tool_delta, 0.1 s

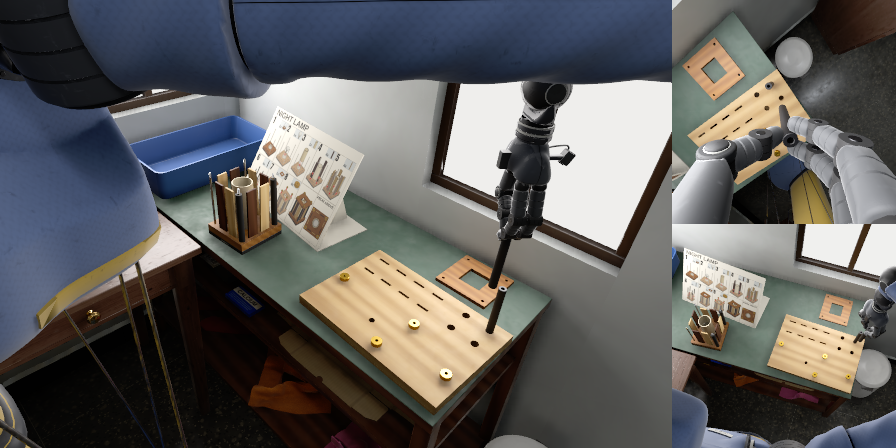R 351 508 764, 0 100 -4, 7 -4 -100, 3, tips 0 -11 176, 15 14 177, -15 15 178. Camera 1611, 3 56 83, 100 -5 0

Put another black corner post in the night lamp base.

R476483496500500507497t500508497i500494498m500494498
